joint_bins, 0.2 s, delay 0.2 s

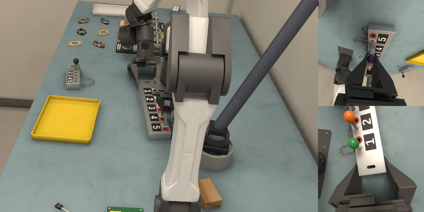R joints -26 12 133 62 66 39, 223 -275 19, -19 55 -82, 95 32 -1, 60. L joints 78 6 111 33 90 0, 136 -68 75, 9 -49 -87, 98 19 0, 16. Camera 65 788 649, 9 -83 -55, -98 -17 10

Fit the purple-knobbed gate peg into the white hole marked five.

128 128 128 128 128 128 187 128 128 128 128 128 128 20
